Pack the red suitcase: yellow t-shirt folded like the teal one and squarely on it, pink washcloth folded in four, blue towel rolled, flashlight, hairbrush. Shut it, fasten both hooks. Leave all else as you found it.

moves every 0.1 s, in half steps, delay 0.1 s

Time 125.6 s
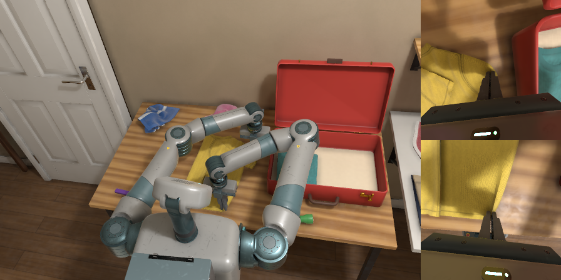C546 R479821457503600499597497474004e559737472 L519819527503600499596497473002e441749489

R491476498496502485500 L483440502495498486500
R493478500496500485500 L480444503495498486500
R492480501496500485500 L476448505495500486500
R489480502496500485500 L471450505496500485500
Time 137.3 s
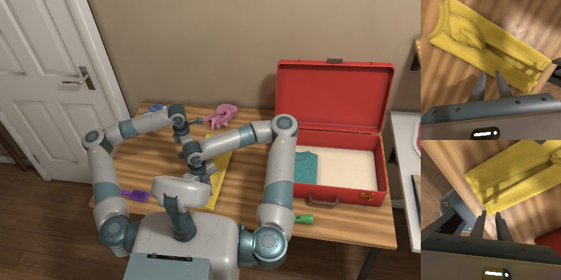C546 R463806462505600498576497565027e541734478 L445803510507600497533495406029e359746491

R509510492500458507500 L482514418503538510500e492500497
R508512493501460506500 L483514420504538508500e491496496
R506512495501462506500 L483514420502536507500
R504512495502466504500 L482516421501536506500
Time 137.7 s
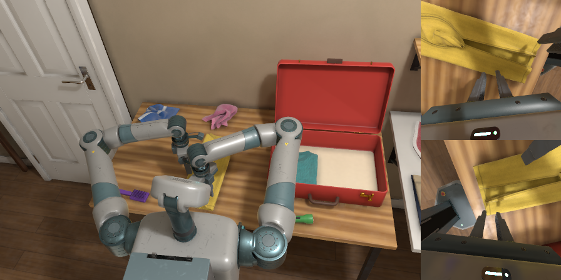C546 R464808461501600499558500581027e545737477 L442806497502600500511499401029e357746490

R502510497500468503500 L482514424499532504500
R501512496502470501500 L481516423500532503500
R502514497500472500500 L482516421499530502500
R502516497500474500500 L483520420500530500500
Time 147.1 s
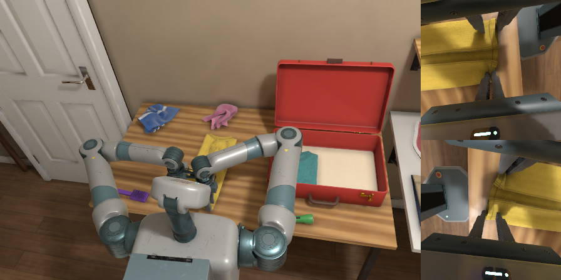C546 R464822460500600501528499596030e546750478 L436822472499600499473499404007e353756488

R500504497498500499503
R501504498500500500497
R501504498499500502500
hold
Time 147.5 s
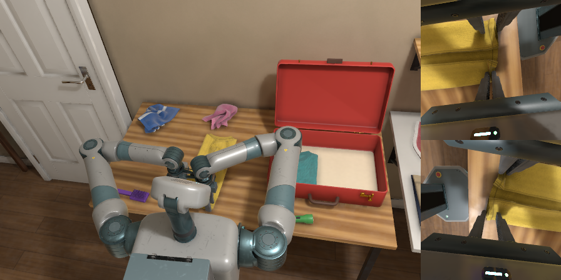C546 R464822460500600501528499596030e546750478 L436822472499600499473499404007e353756488

hold
hold
hold
R502504497498500499503
R502504497498500499497
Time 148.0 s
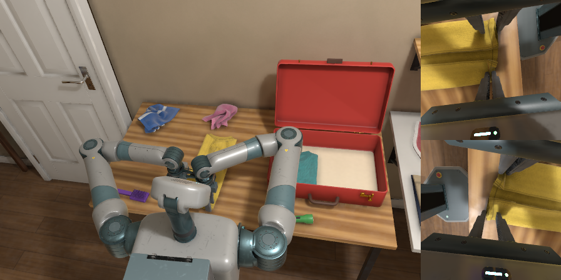C546 R464822460500600501528499596030e547750478 L436822472499600499473499404007e353756488

R501504498
R502504501500500500493
R503504502
R503504502499500502494
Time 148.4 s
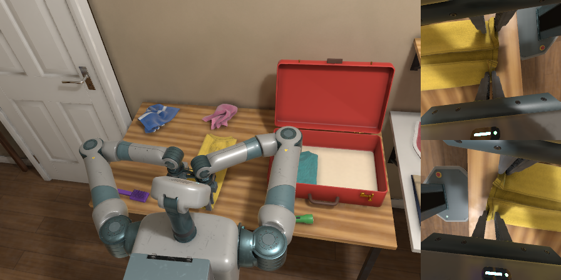C546 R464822460500600501528499596022e546750478 L436822472499600499473499404007e353756488

R504504505
R505504504497500500495
R504504505
R504504505498500499497
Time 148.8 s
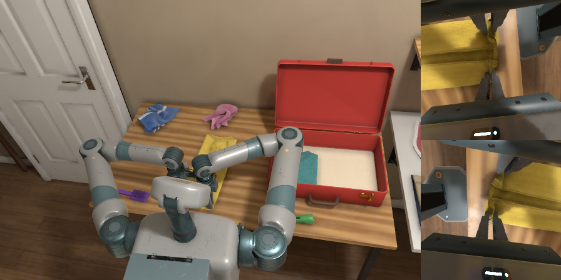C546 R464822461499600501528500596011e547750478 L436822472499600499473499404007e353756488

R504504505
R504504505
R504504505
R504504505
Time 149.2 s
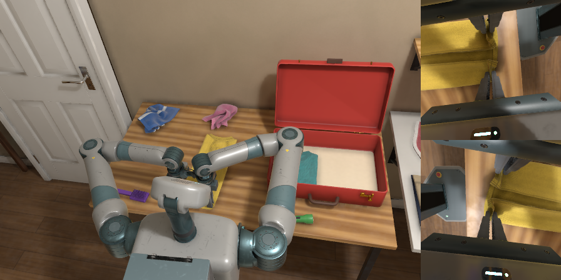C546 R465822462500600500527500596007e548750478 L436821472500600499473499404007e353756488

hold
R503504502
hold
hold
R503504500
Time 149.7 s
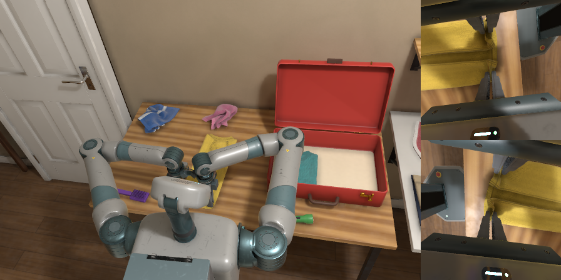C546 R465822463500600500527500596007e548750478 L436821472499600499473499404007e353756488

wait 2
R503482502 L502482501
R505460506 L502462504
R506440512499502502500 L504442511500502500500
R506432515497502500495 L506434515
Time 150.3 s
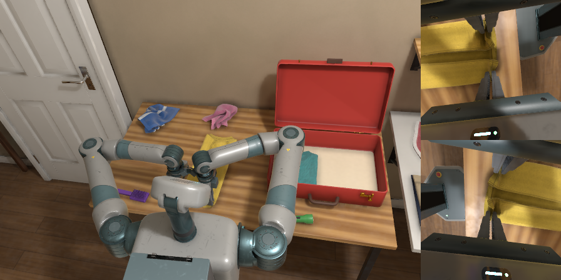C546 R465818464500600500527500596006e548749477 L436818473499600499473499404007e353755488

R507432518497500500500 L508432519497502500500
R507432523497500500500 L509434524
R510434530497500500500 L510436530496500502500
R512432537497500500500 L511436536
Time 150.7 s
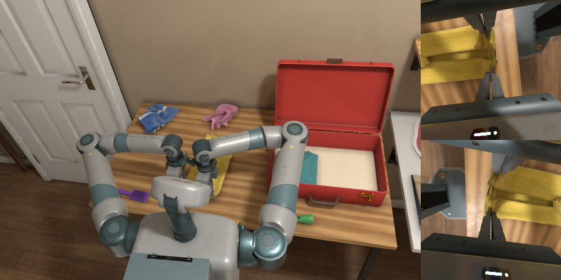C546 R466807467499600498528502596004e550742476 L437808477499600498472498404007e354748488

R513432545496500502500 L513434542497500500500
R517434553 L517434550497500500500
R520438560496500502500 L518438559497500500500
R520444566 L520444566496500502500
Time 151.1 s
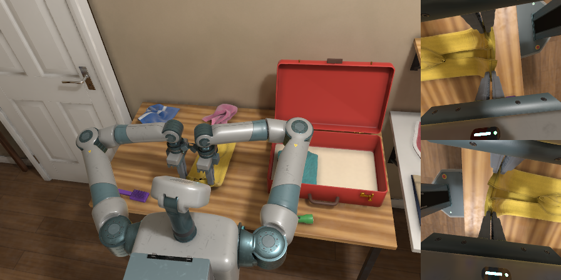C546 R468796475499600496528504596004e553736474 L439797484499600496472496404007e356742489

R523448573497500500500 L521450571e533474510
R526454582497500500500 L524456578496500502500e537472511
R527458591497500500500 L526460588e538452506
R531462599497500500500 L529464595497500500500e547456508
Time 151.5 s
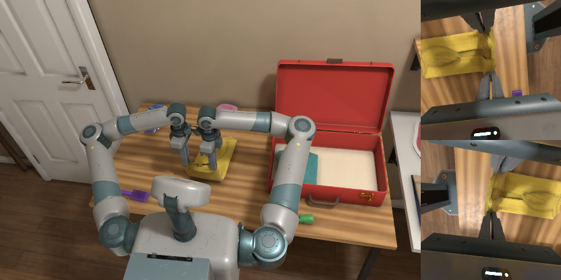C546 R472788488498600493528507596004e555733473 L443789497498600493472493404007e361737490

R530470603497500500500 L529470600499500502500
R531478604497500500500 L530476603499500502500
R531490604499500502500e478500509 L530490603499500502500
R531502604499500502500 L530500603497500500500
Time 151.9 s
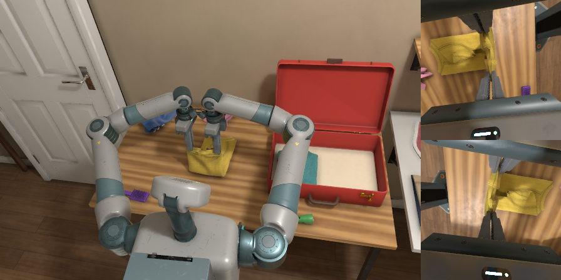C546 R477783505498600490528510596004e554732474 L448784513497600491472490404007e369731492

R531512604499500502500 L528512602
R531520604497500500500 L529518600499500502500
R529526600497500500500 L527526596499500502500
R527530593 L527530591499500502500e588516514
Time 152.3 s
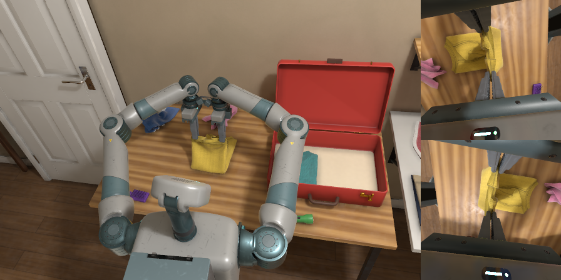C546 R483785523496599488528512595004e549734475 L452786531497599488472488405007e381733495

R524534584500500500500 L523534583499500502500
R523540575500500500500 L522538574499500502500
R521548569497500500500 L519546567
R519554565 L518554562499500502500
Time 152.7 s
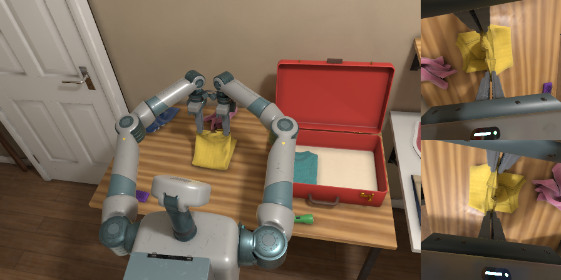C546 R487791537496599486527514595004e541737478 L456791545496599486472485405007e395735497

R515558554497500500500 L516558555
R513560545 L513558545499500502500
R511558536500500500500 L510558533
R508558529498500499500 L508556526499500502500
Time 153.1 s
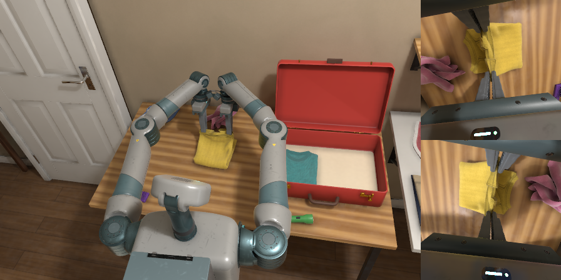C546 R489800546495599484527517595004e532742481 L459801554496599484473483405007e408741497

R506558522 L505556519
R505558516497500500500 L505556516499500502500
R504558511 L503556512499500502500
R502554507 L504554505
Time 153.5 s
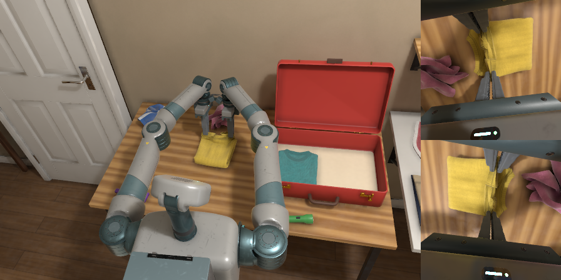C546 R491810551495598483527518594004e524748482 L460810558495598483473482406007e418746496

R502540501500500500500 L500538500
L498520496
hold
hold
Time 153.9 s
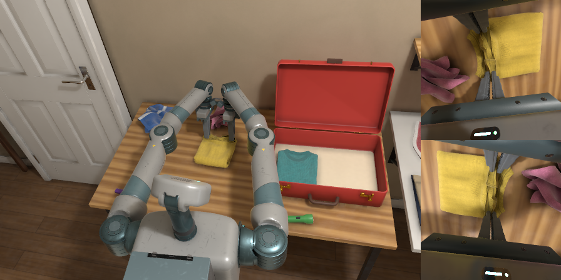C546 R491817552495598482527518594004e521752482 L461817559495598482473481406007e425751495

hold
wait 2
R499498492
hold
R499498492
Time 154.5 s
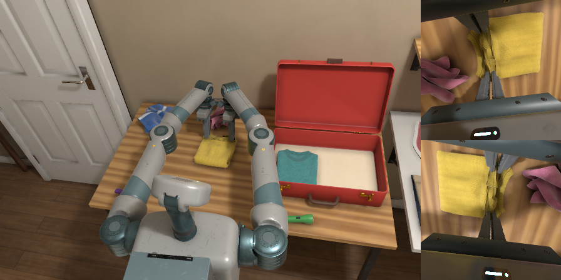C546 R491817552495598482527518594004e521752482 L461817559495598482473482406007e425751495

hold
hold
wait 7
R500498490 L498498489
R502500484 L499500484
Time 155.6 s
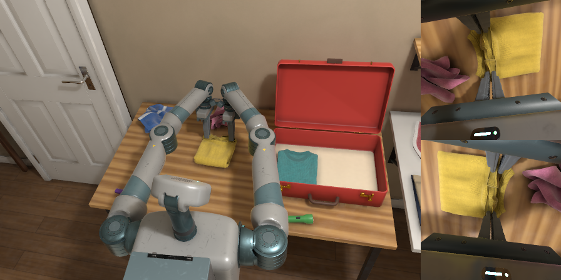C546 R491817552495598482527518594004e522752482 L461817559495598482473482406007e425751495

R502500481 L500500480
R502500481e513498500 L502500481e486506505
R502498487 L501498486e499498502
R503498490500500500510 L501498488498500499503e511498498
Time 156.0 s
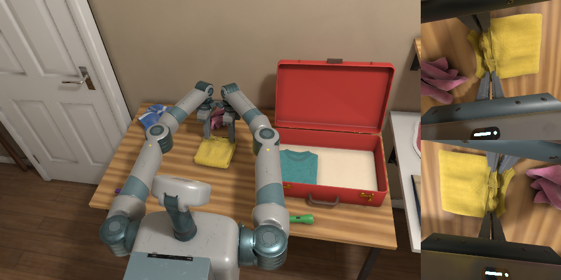C546 R491817550495598482527518594004e526752482 L461817558495598483473482406007e420751496

R502498494500500500506 L500498493e515502496
R502500497500500500507 L500500493500500500509
R503500500 L500502497
R503500502500500500517 L500500500500500500510
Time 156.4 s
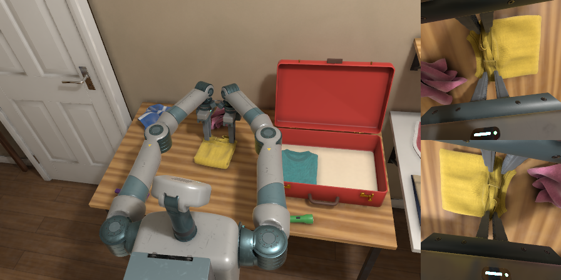C546 R491817549495598482527518594012e528751482 L461817557495598482473481406019e419750496

R504498505 L502500504
R504498508500500500509 L502498507500500500509
R504500511 L502500507e599510472
R504500511 Le615512464
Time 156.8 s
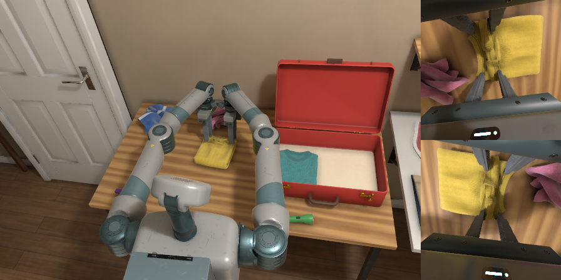C546 R492817550495598482527519594038e525751482 L462817558495598482473481406038e424751495

R502500507
hold
hold
hold
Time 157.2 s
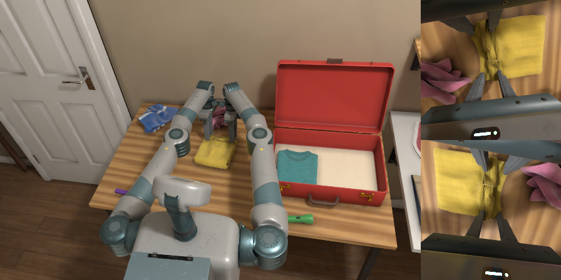C546 R492818553495598482527519594038e519751482 L462817560495598482473481406038e440752490

L496498492
hold
hold
R501496498503500500500 L498498499503500500500e444498521
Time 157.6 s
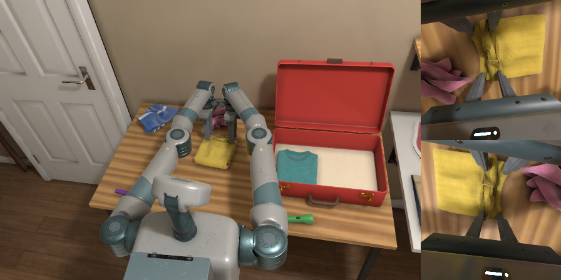C546 R492818553495598482527519594038e519751482 L462817560495598482473481406038e440752490

R503496502507500498500 L499498502507500498500
R502496507510500497500 L498496503510500497500
R502498507510500497500 L497496500511500496500
R504498508510500497500 L500496503511500496500
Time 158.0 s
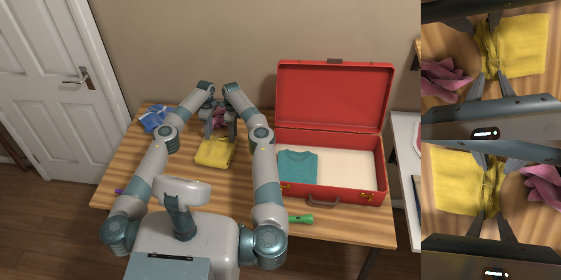C546 R492817554496599485527515595038e521751482 L462817561495599485473485405038e428751494

R506496509510500497500 L504496505508500496500
R504496511510500497500 L504496511508500496500
R506496512508500499500 L506496512508500496500
R508494513508500499500 L505494514510500497500
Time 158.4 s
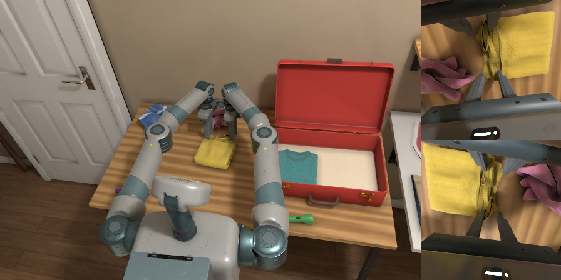C546 R493817556498600491528510596038e524750482 L463817563497599490472490404038e421750496

R508492513508500499500 L503494512510500497500
R504490511510500497500 L502490511508500499500
R504490508 L501488508507500498500
R500484503507500498500 L500482503507500498500
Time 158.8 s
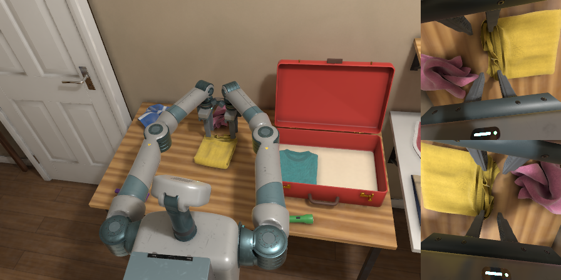C546 R494816559499600496528505596038e525750482 L464816566498600495472495404038e419749496

R501476498506500499500 L500476497
R499464494506500499500 L498466493506500499500
R500454493506500499500 L499454492504500498500
R499444492 L497444490504500498500
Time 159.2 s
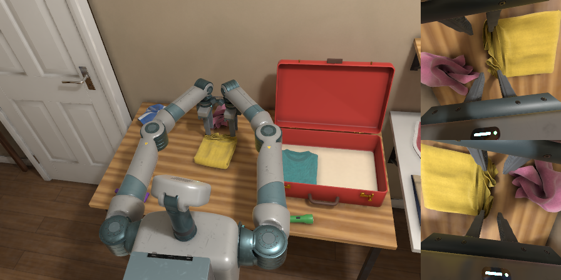C546 R494812559499600499528501596038e528748482 L464812566499600499472498404038e416747497

R498442489 L496442489
R497456490501500498500 L498456489503500500500
hold
hold
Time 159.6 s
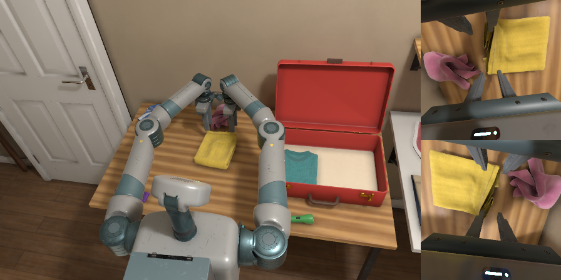C546 R494804558500600500528500596038e530743481 L464804565500600500472500404038e412742497

hold
hold
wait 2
L496496495
hold
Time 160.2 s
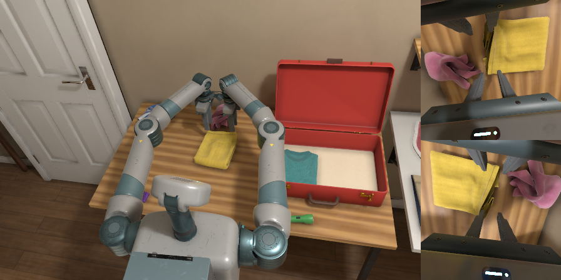C546 R494804558500600500528500596038e530743481 L464804565500600501472501404038e411742497

hold
L499498494
hold
hold
hold
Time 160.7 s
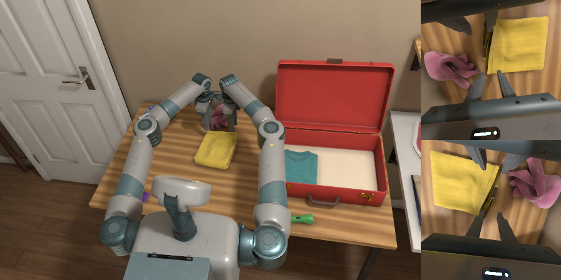C546 R494804558500600500528500596038e530743481 L463803565500600501472501404038e410742497

R501502496499500502500 L490500483500486500508
R502504494496500502500 L481502468500472500516
R500508493493500502500 L473502457500460500500e436500504
R499508494493500502500 L472502454498458499508e434496500
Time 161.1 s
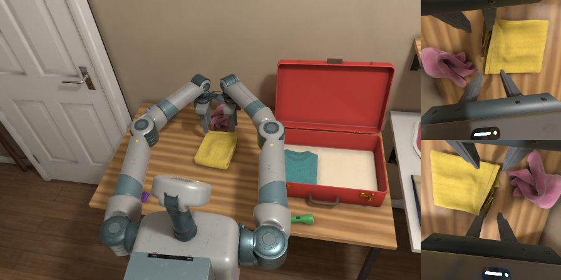C546 R494804558499600499528501596038e530743481 L462804562499600501481501402054e407742497

R499510494494500501500 L474502455498456499500e444498501
R504508495496500502500 L477502457498458499508
R502508494496500502500 L483502460500458500500
R502506494496500502500 L488502463500460500506
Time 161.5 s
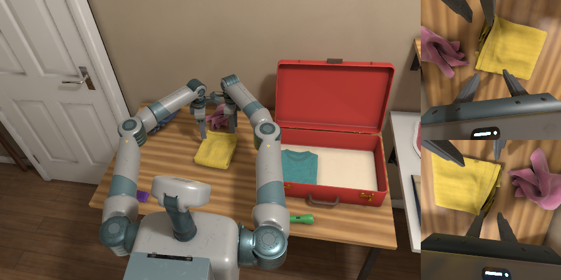C546 R494806558498600495528505596038e527745481 L458805555500600501506501400070e395741498

R499506494494500501500 L494502465500460500500
R500506493 L496502469498458499505
R500506493497500500500 L500502470498458499500
R502504494497500500500 L502500471498456499505
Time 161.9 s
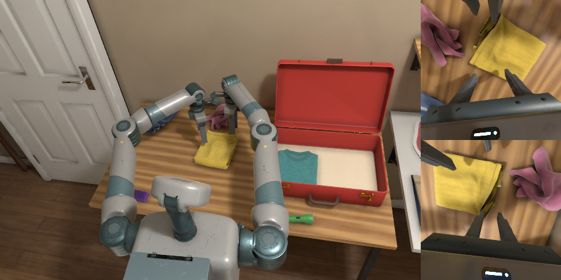C546 R494808558498600493528508596038e524746482 L456805550500600501529501404081e389741497

R501504496 L503500472500456500500
R499504494497500500500 L505500474500456500506e496496499
R499504494497500500500 L507500475500456500500
R502504494 L511500476500456500505
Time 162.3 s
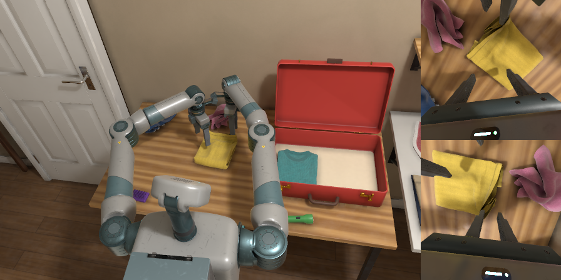C546 R494809558497600491527509596038e522746482 L457806546500600501553501415092e386741497

R502504494497500500500 L511502476500458500500
R500504493 L513502477500458500506
R500502493499500502500 L513502477498460499500
R500502493 L513502480498460499505
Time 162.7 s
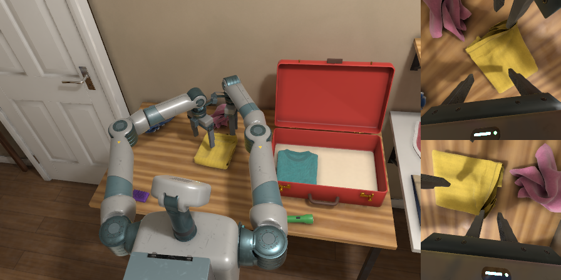C546 R494810558497599489527511596038e518747482 L459806542500600501572501430103e386740497

R502500494499500502500 L516502479500462500500
R502502494 L519502482500464500500
L522506481500466500500
L526508482500466500500e523502503
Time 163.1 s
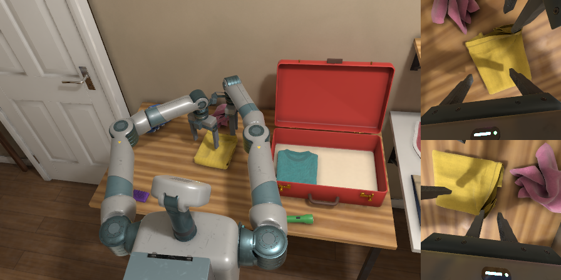C546 R494810558496599488527512595038e517747482 L461807539500600501585500448108e387741497

R500500493 L535514481500466500500e532504504
L540516483500466500500e533506503
R500500493 L536520485500472500500e530514503
L530522487500480500500e528516503
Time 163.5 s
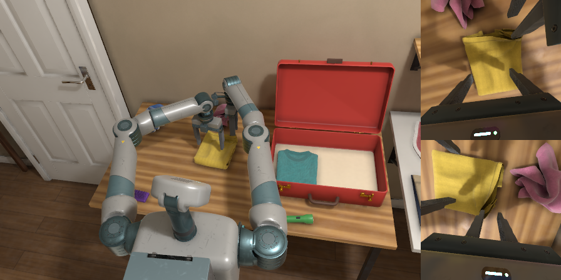C546 R494810558496599489527512595038e516747482 L467810536500600500594500466108e390741497

L516524492500488500500e516516502
L508524496
L502526497
L501526498
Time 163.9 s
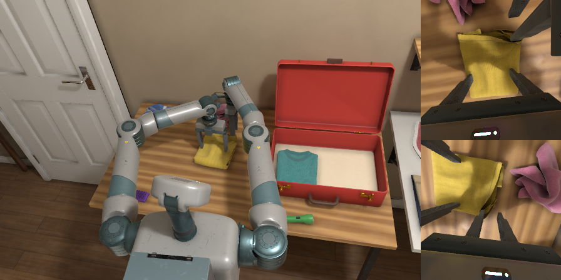C546 R494811558496599489527512595038e516747482 L469814536500600500596500473108e393743498

L500520497
hold
hold
R502498491
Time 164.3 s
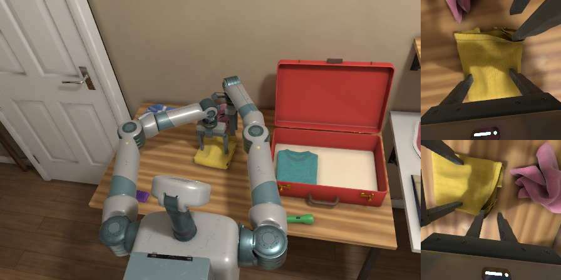C546 R494811558496599489527512595038e516747482 L470817535500600500596500473108e393745498

hold
hold
hold
hold
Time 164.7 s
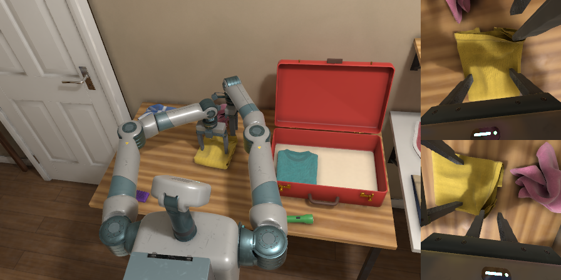C546 R494811558496599489527512595038e517747482 L469817535500600500596500473108e393745498

hold
R502498491 L500498500
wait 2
L501498498
hold
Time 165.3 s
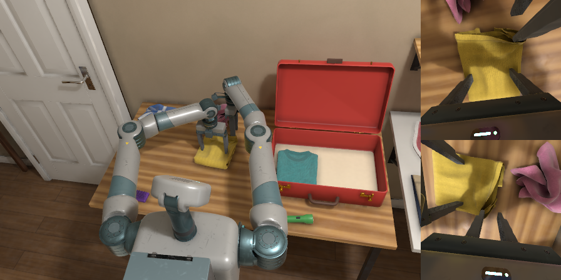C546 R494811557496599489527512595038e518747482 L470817536500600500596500473108e393745498

hold
L501502498
L501508498
L500512497
L500516497
L500514497
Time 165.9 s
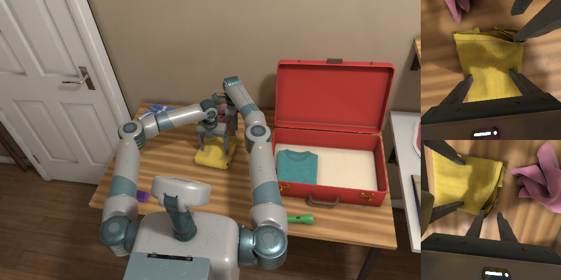C546 R494811557496599489527512595038e518747482 L470819536500600500596500473108e393746498

L500514497
hold
L498504499
L500500500
hold
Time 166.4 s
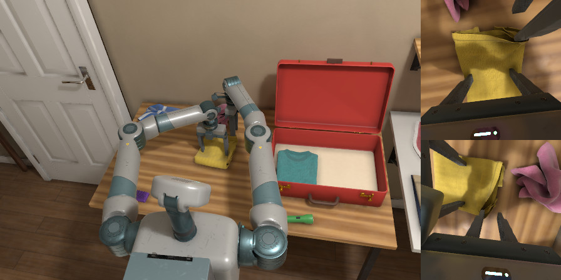C546 R494811557496599489527512595038e518747482 L470820536500600500596500473108e393747498

L500502497
hold
hold
hold
R501494498503500500496
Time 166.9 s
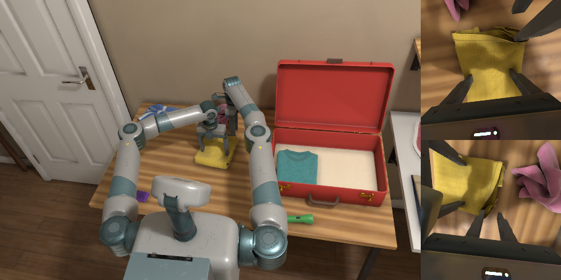C546 R494811557496599489527512595038e518748482 L470820536500600500596500473108e393747498

R503492502504500498491
R504490505507500498500
R504490505507500498495
R504488505
